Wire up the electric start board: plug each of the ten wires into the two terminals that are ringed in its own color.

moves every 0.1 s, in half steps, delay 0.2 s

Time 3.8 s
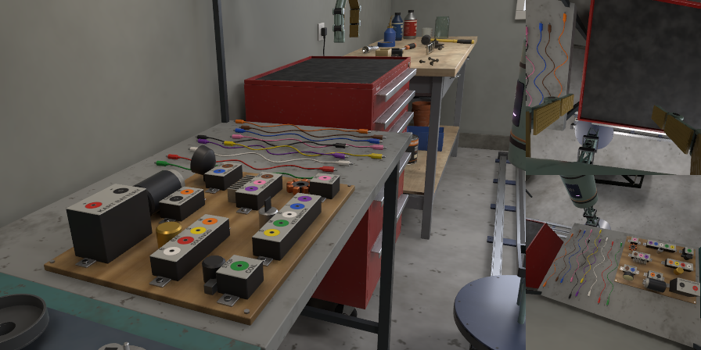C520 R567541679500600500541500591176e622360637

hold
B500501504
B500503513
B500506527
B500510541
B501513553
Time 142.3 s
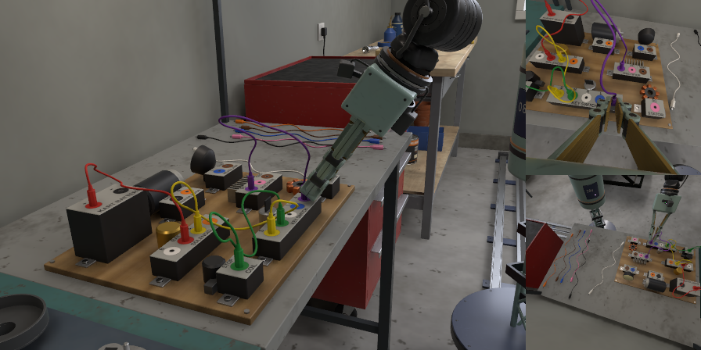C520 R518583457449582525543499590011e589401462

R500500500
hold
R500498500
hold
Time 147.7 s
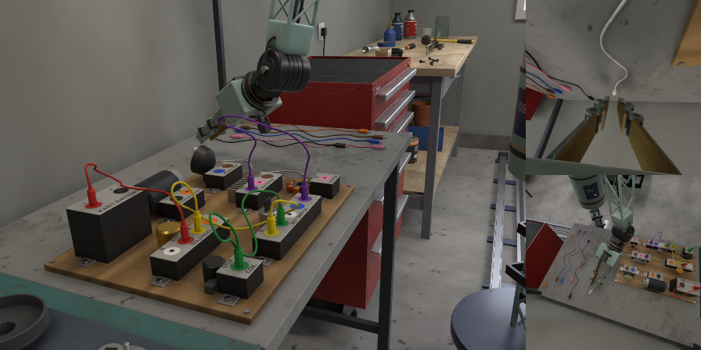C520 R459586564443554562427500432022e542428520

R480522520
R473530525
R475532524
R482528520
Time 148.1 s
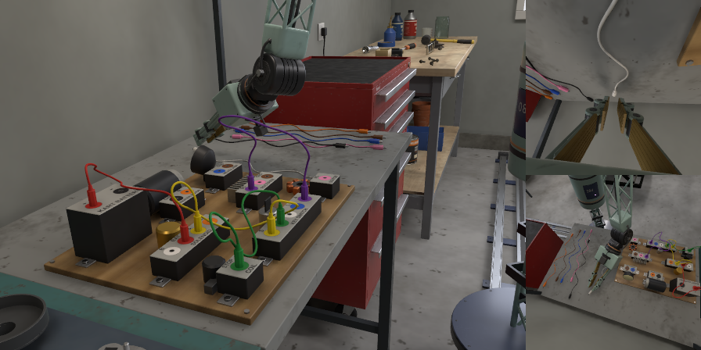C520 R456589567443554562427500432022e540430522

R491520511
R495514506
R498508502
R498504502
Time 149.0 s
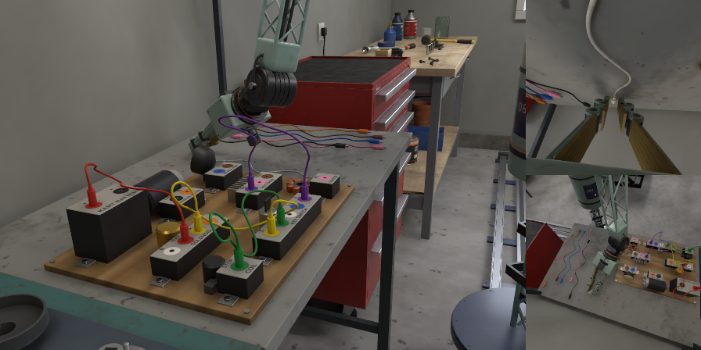C520 R452595571443554562427500432022e537437526

hold
hold
hold
hold
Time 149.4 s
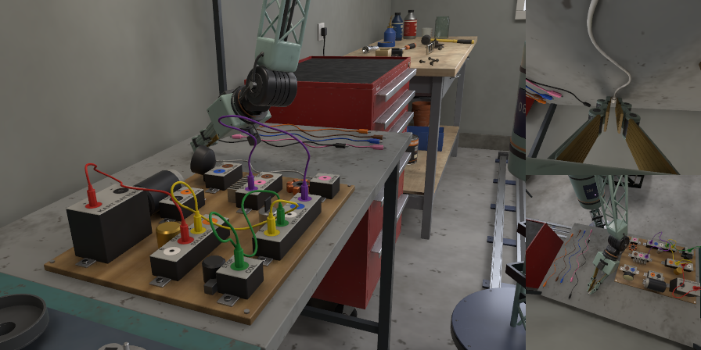C520 R452595571443554562427500432011e537437526

hold
R500490500
R502474502498500500500
R507450513494504503500
R515430526487512505500
R525412545483520508500
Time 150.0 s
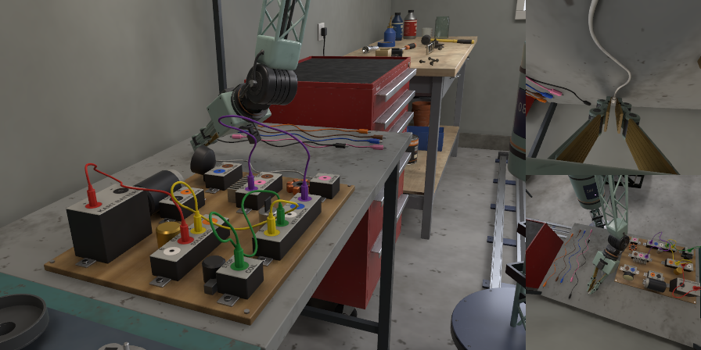C520 R452593571442554561427500432011e538435526

R534398560479524510500
R539392565475528511500
R546390557472532513500
R552396518472534513500
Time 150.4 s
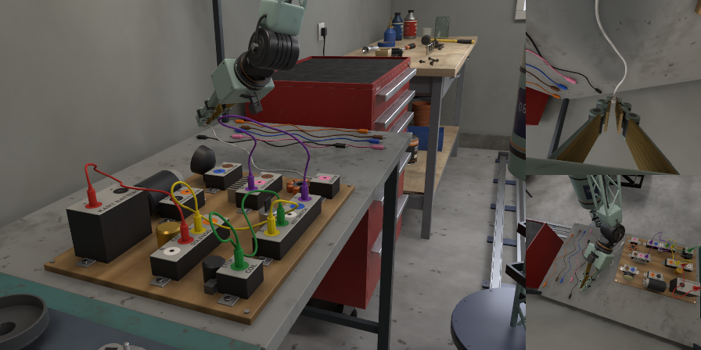C520 R457576579445557561420487441011e545417534

R555406474472534513500
R550432423470536513500
R542460392468538515500
R533480375468540515500
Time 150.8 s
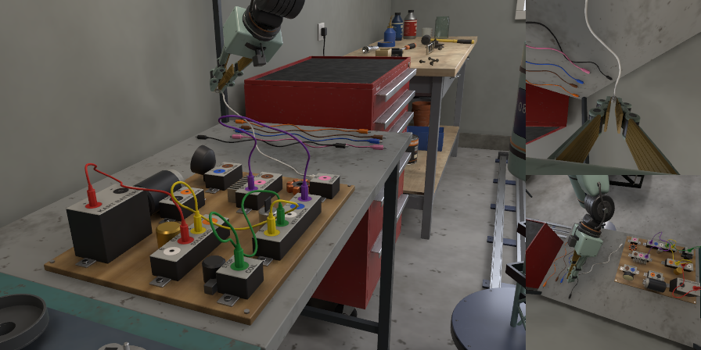C520 R468554583451564559413468463011e559393539

R534486371466538515500
R532490373464536516500
R531492377464536516500
R531496379464536516500
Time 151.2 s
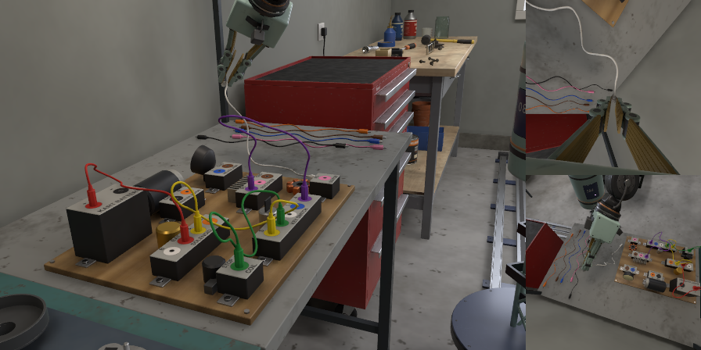C520 R476548559458572556412452496011e568385526

R533498379464536516500
R533498381462534516500
R533498381462534516500
R535500381462534516500
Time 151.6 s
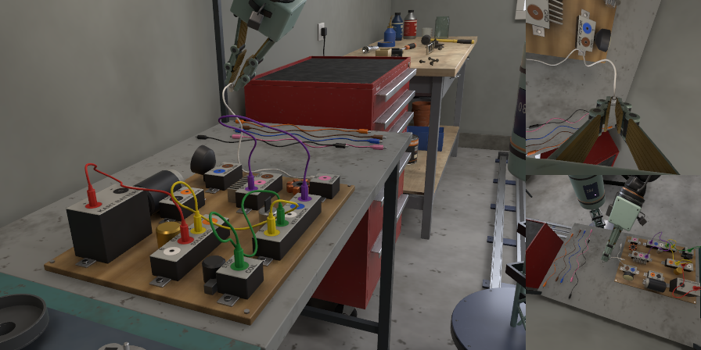C520 R482546535461579548423444530011e576381516

R535500381464536516500
R537500381462536516500
R537502379462534516500
R539504377462534516500
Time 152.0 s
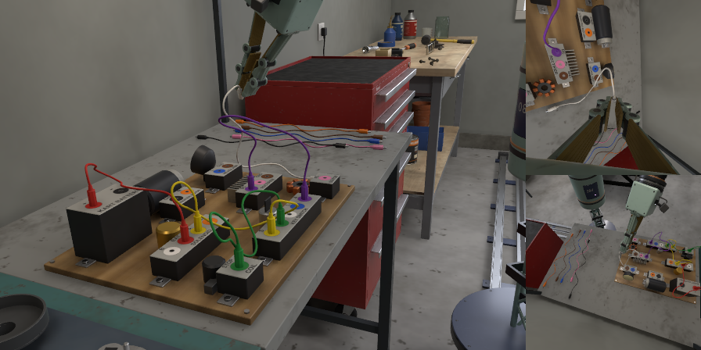C520 R489546510461584538442446561011e583377507

R539508375464534516500
R540510373464534516500
R540512371464534516500
R542516372464532516500
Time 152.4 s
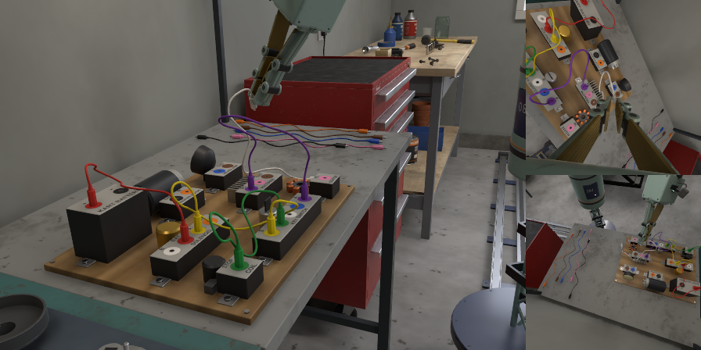C520 R497546485458587527467458585011e590375497

R542524374466532515500
R538542385468528513500
R533556399472524513500
R522572426475522511500
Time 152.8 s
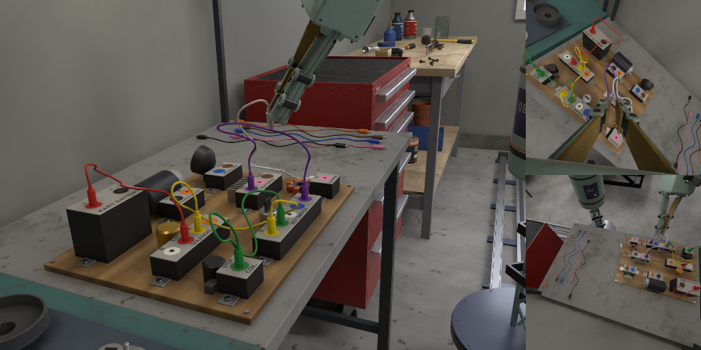C520 R506549459453586518494477597011e596377484

R515582453477518512500
R509586475481514508500
R505576488485510506500
R502556498492506503500
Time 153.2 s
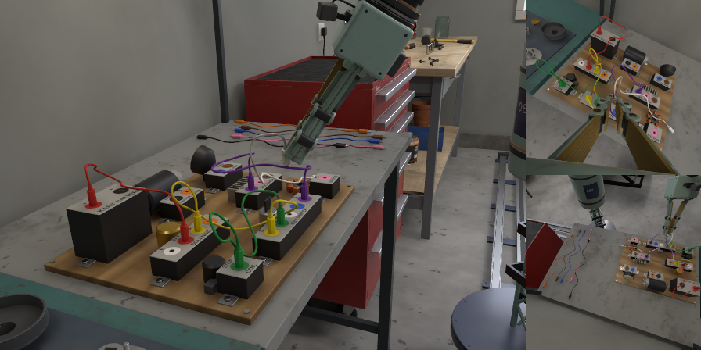C520 R511563443448584512513493599011e596388471

R500538502
R500524500498500500500
R500512500
R500506500
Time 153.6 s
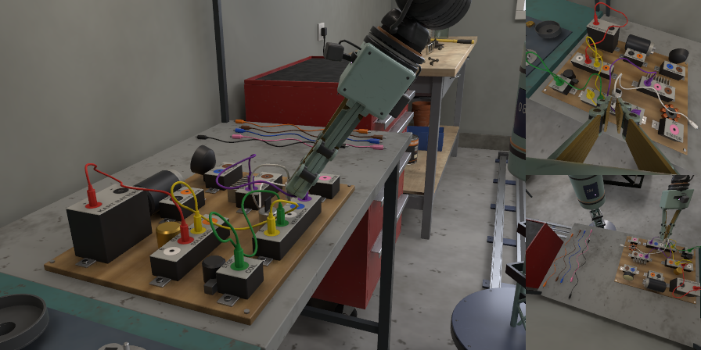C520 R511576442446583510518501598011e591396466

hold
R500500500
hold
hold
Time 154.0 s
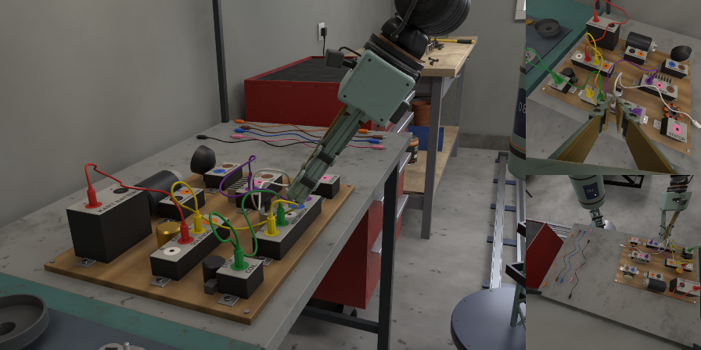C520 R511577442446583509518501598011e590398465

hold
R502506500498500500500
R504512498496500502500
R500512498
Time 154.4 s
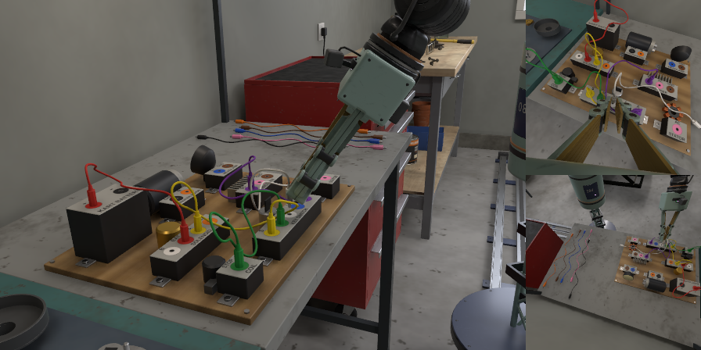C520 R511577442446583509518501598011e590398465

R498510500
R496508502
R496508502
R498510500
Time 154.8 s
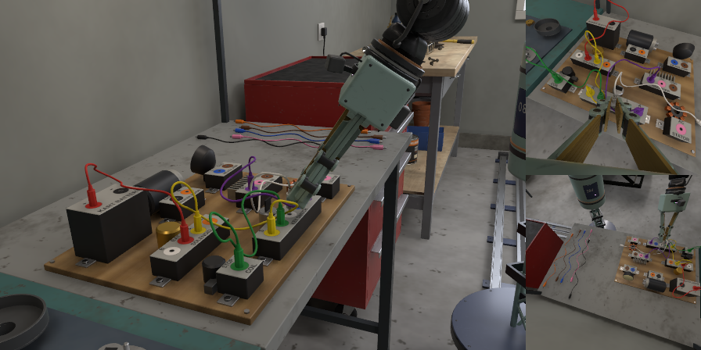C520 R512580442445583508518503598011e589399464

R500512500
R500514498
R500514500
R500516500
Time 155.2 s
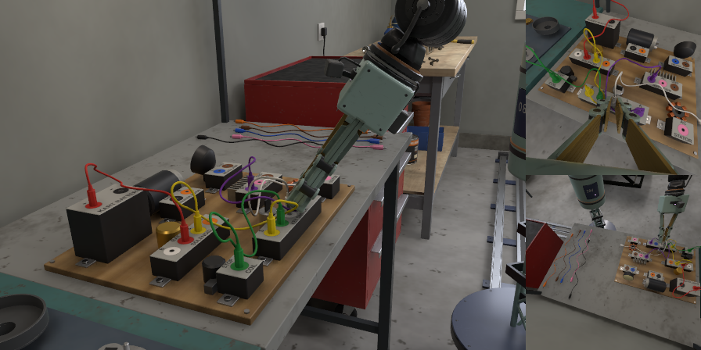C520 R511581442445583508518503598011e588401464

R500518500
R500520500
R500520500
hold
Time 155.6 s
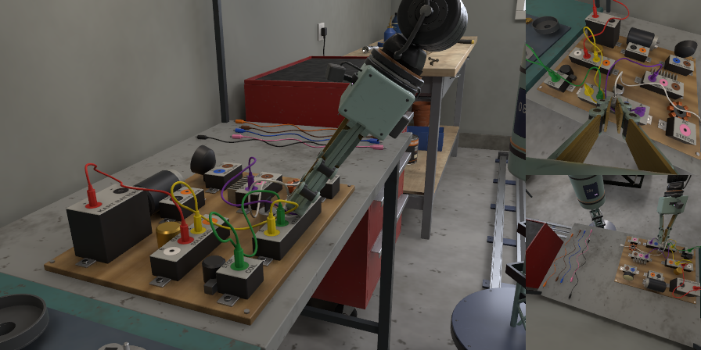C520 R511583442444582508518503598011e588402463

hold
R500512500
R500506500
R500504500
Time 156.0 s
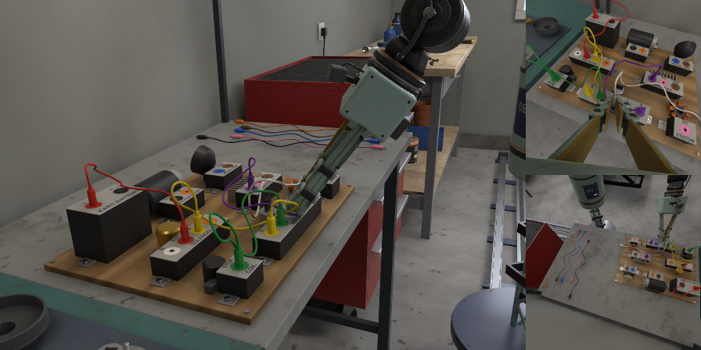C520 R511583442443582508518503598011e588403462

hold
hold
R498502500500500498511
R498500500
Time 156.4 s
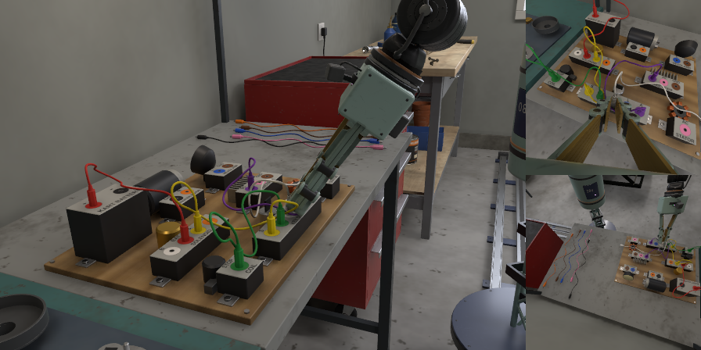C520 R511583442444583508518503598011e588402463

hold
hold
hold
R500498498
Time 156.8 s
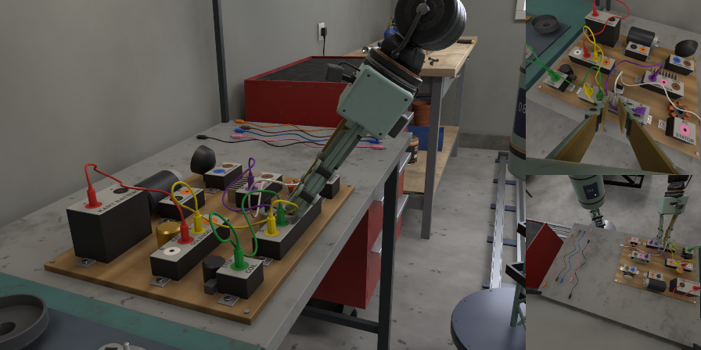C520 R511583442445583508518502598022e588402463

hold
hold
hold
R506492501500500500504
R516480498
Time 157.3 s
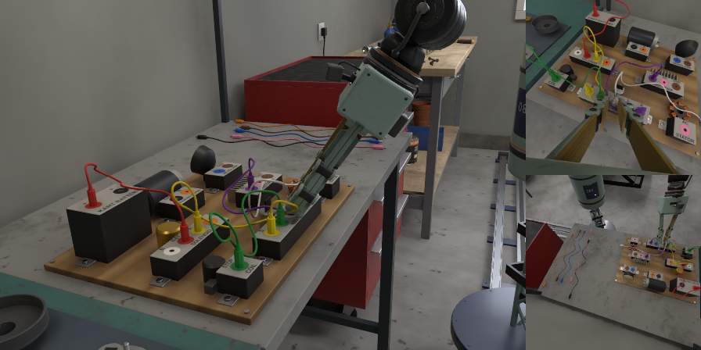C520 R511583442445583508518503598022e588402463

R531458495
R543442494502500500500
R553426496514496501500
R556420500530492503500
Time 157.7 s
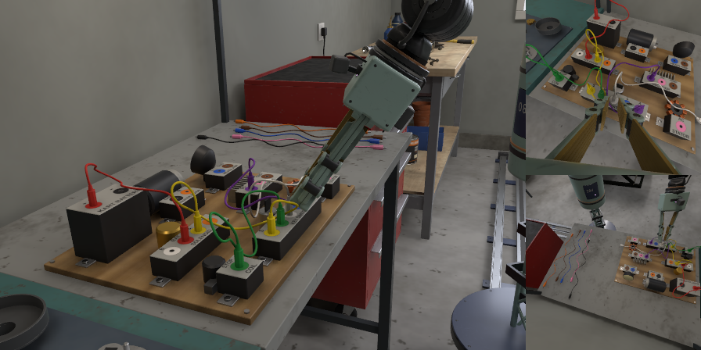C520 R514578441445583508518503598022e591398464

R542430517542488500500
R522446537549490497500
R502468555549490491500
R498484560550492485500
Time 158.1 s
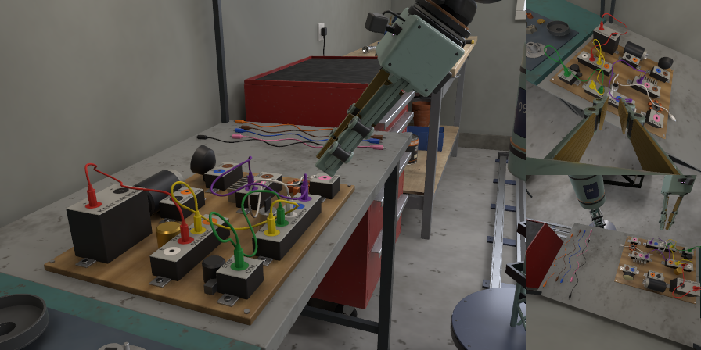C520 R525562442442580517512487599026e604387463

R493494564548492479500
R491502561547494473500
R491504561544494468500
R492506559538494464500
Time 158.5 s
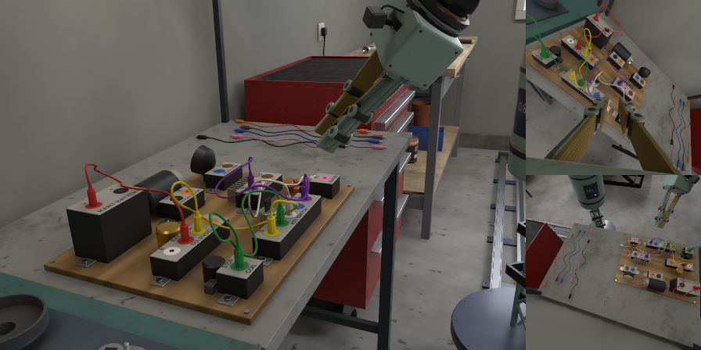C520 R524558454448576539501455589026e604388462

R492510555532494461500
R490512553528494459500
R491518551523494456500
R491522549519492454500
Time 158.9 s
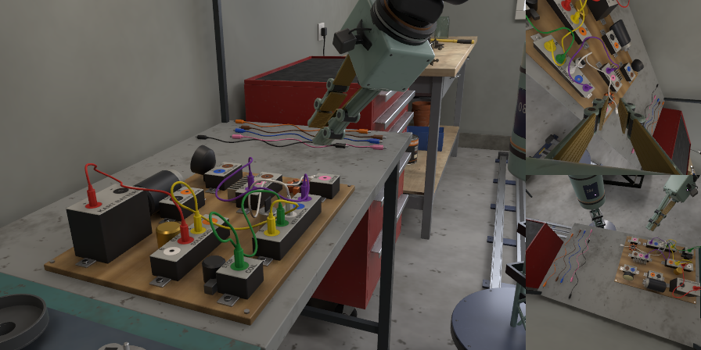C520 R523558466465575557482435574026e596395462

R489526547513492451500
R489530547509492451500
R489530547503492450500
R491530547499492450500
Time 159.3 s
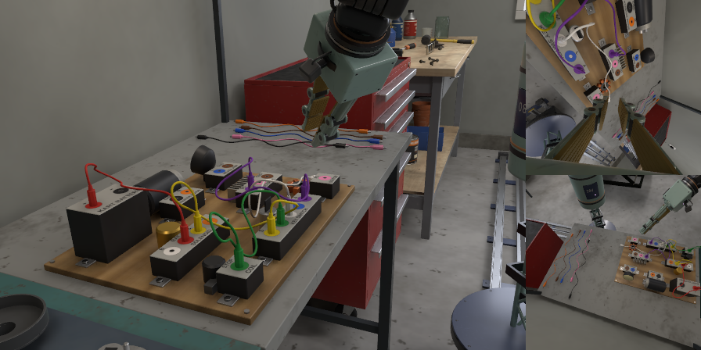C520 R521563476486575565456436563026e584403466

R491530547495490451500
R491532549491490453500
R493532552485490454500
R491536551483490454500
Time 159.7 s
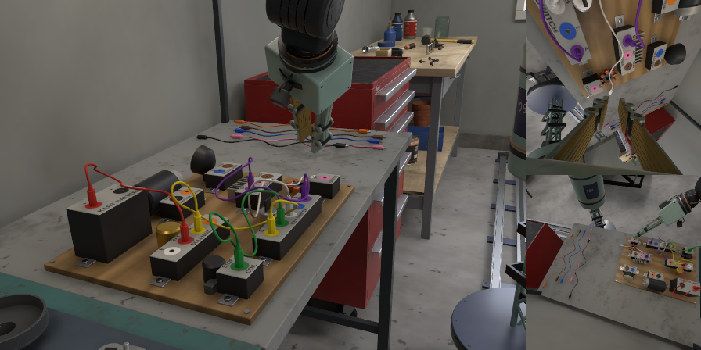C520 R519569486510575565432457560026e571413473

R493540546480490458500
R498540536481492466500
R503530526488494479500
R503522514
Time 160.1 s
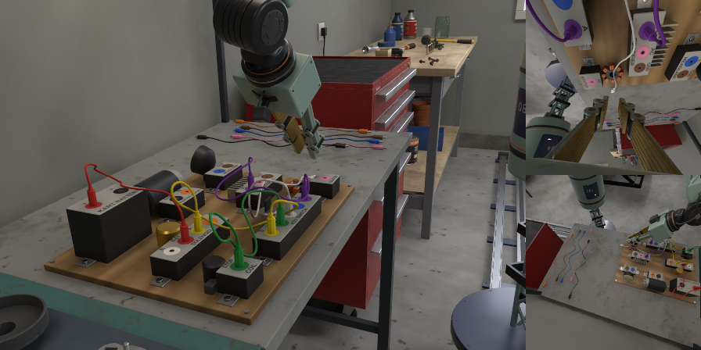C520 R517576496530576558419489557026e559422484

R504514504
hold
hold
R500500500
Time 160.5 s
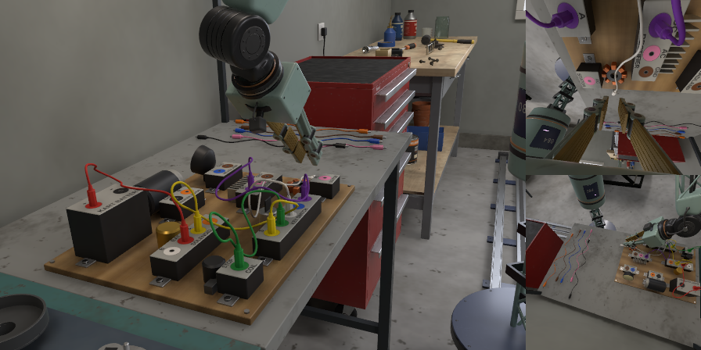C520 R518581500537575555417500555026e554427488

hold
hold
hold
R504506504
R507516511
